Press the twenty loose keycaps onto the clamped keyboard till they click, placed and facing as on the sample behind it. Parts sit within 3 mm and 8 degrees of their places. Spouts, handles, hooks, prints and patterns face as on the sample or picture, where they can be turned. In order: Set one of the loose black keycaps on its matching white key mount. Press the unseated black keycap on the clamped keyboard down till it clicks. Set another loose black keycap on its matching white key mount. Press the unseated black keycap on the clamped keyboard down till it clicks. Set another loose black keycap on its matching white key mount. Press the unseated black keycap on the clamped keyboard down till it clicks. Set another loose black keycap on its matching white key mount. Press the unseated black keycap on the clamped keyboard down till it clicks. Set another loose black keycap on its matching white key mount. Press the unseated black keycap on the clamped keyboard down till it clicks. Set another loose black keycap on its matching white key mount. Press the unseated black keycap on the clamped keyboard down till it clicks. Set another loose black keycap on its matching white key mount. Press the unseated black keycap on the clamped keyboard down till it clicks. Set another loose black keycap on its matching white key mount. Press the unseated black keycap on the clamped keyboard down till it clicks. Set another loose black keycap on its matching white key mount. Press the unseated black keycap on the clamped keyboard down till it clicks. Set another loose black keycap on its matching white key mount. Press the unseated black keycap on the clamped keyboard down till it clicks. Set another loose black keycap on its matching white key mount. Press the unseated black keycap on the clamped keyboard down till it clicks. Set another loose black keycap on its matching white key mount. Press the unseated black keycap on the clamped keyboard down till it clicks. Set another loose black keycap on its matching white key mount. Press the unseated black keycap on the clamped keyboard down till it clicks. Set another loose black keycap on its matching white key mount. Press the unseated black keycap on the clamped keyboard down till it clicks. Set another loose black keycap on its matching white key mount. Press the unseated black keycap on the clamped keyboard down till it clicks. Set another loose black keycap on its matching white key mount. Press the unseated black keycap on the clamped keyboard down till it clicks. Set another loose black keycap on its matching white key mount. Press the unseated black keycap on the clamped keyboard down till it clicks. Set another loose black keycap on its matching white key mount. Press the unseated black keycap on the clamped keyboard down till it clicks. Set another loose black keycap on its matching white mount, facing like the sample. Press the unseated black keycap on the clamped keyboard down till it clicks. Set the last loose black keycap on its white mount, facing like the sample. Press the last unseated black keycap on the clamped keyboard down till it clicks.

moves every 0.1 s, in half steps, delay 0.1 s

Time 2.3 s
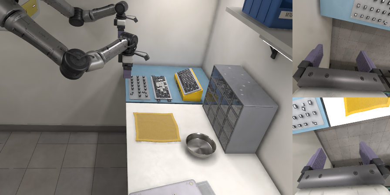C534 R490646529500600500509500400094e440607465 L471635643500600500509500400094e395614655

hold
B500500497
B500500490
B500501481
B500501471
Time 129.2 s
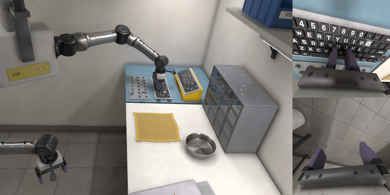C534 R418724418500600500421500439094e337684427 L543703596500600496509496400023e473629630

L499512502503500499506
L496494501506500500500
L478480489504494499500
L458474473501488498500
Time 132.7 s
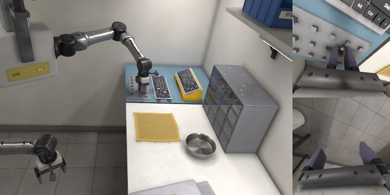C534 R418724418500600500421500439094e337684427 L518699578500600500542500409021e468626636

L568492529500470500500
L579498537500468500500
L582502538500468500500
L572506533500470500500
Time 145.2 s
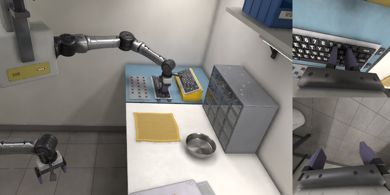C534 R418724419500600500421500439094e337684427 L553703586500600503509503400023e482635618

L500534500
L500534500506500500500
hold
hold
L501510498502500501500
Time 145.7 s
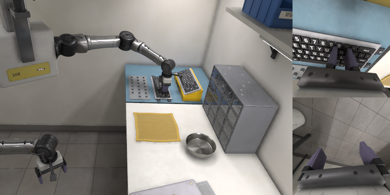C534 R418724419500600500421500439094e337685427 L553703586500600502509502400023e482635618

L501486498498500499500
L499454502498500499500
L501430511
L502430521
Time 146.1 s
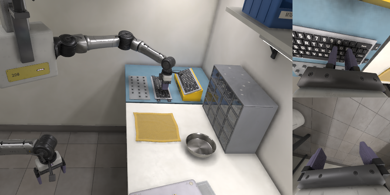C534 R417724418500600500421500439094e337685427 L553695587500600500508500400024e480633620

L500444527
L497468518500500500500
L496486505
L500496500
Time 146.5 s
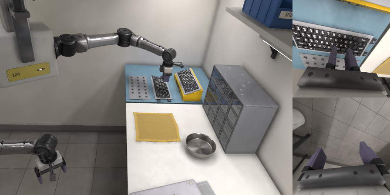C534 R418724418500600500421500439094e337684427 L552687591500600500509500400024e478631623

L502498501
hold
hold
L493480508500500500540
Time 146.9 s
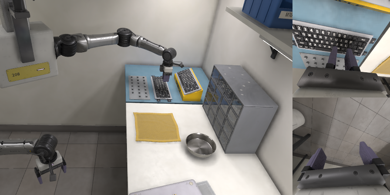C534 R418724418500600500421500439094e337684427 L552686591500600500509500400024e478631623

L486456517500500500540
L481432528500500500540
L477416535500500500540
L474410536500500500540
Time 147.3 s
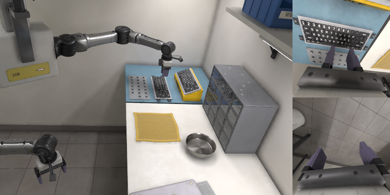C534 R418724418500600500421500439094e337684427 L548670597500600500509500400048e474627629

L475414534500500500540
L479432527499500502540
L486452519499500502532
L493476508
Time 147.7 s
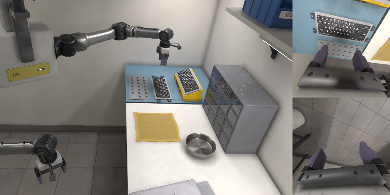C534 R418724418500600500421500439094e337685427 L544657602500600500508500400080e470625633

hold
hold
L500502500
hold
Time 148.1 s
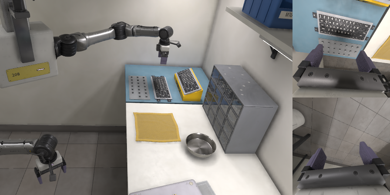C534 R418724418500600500421500439094e337684427 L544656602500600500508500400094e470624634

hold
hold
hold
hold
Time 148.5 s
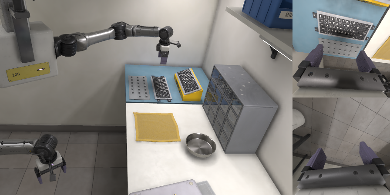C534 R418724418500600500421500439094e337684427 L544657602500600500509500400094e470624634

hold
hold
hold
hold
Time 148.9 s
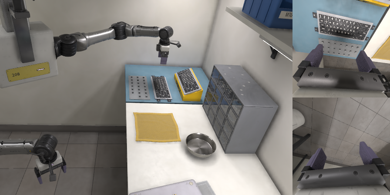C534 R418724418500600500421500439094e337684427 L544657602500600500509500400094e470624634

done
